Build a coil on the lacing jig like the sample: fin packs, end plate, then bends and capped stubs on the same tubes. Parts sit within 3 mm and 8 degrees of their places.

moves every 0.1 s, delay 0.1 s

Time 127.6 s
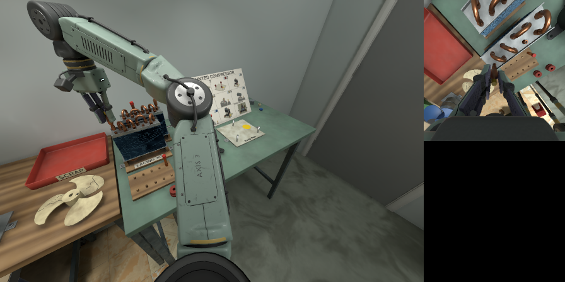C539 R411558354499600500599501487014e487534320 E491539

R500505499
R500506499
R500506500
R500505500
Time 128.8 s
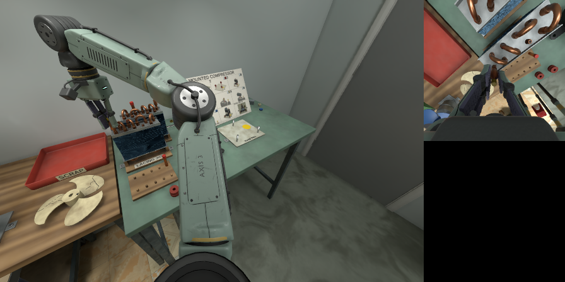C539 R411564353500600500599500487014e488536322 E491539

hold
R500500500500500500510
R500499500500500500507
hold
R500497500
R500487500e495491495
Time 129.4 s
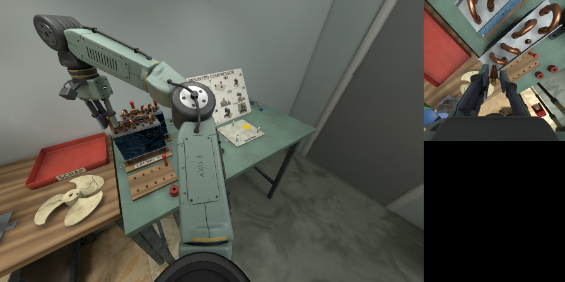C539 R411563353500600500599500487021e488536322 E491539

R500477500501499500500e493487492
R504474500504497501500e502486491
R511479499506493503509
R528489498506488503500
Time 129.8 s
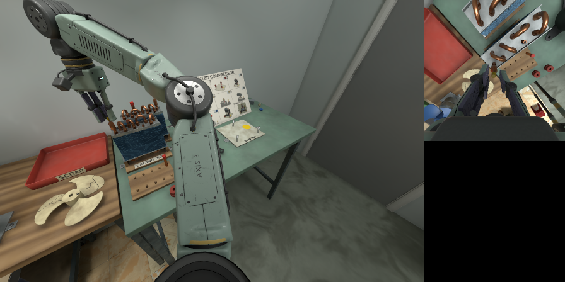C539 R412555353499600503599501490021e490531319 E491539

R544497497503483501500
R552506496500481499500e554508502
R554513495497481498500e551512501
R551523495496481497500e547518502
